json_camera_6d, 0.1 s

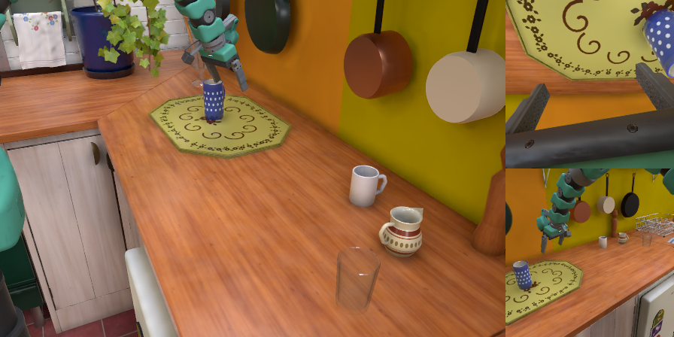R -66 -250 1203, 29 67 69, -70 -34 63, 107. Camera 528, 0 -88 -48
{"arm": {"position": [-0.066, -0.250, 1.203], "rotation": [-0.647, 0.666, -0.370, -0.704, -0.337, 0.625], "gripper": 0.107}}

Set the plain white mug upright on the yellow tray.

{"arm": {"position": [-0.032, -0.222, 1.165], "rotation": [-0.700, 0.647, -0.300, -0.626, -0.355, 0.695], "gripper": 0.107}}
